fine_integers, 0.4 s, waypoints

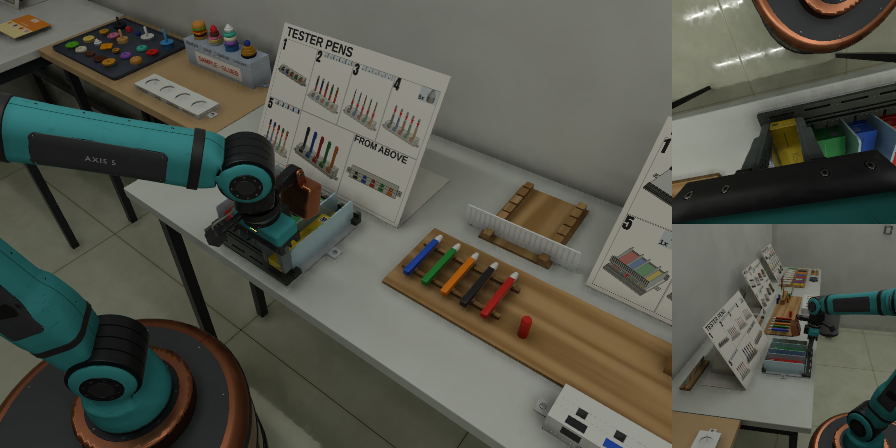R 394 -143 39, 11 3 -99, -28 96 0, 33. Base. Camera 155 -769 734, 37 63 -68, 84 -54 -5
39372,-14262,3887,-4321,30003,246,3311,0,0,0

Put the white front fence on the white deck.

39096,-14321,3887,-4310,29986,204,4811,-11,16,0
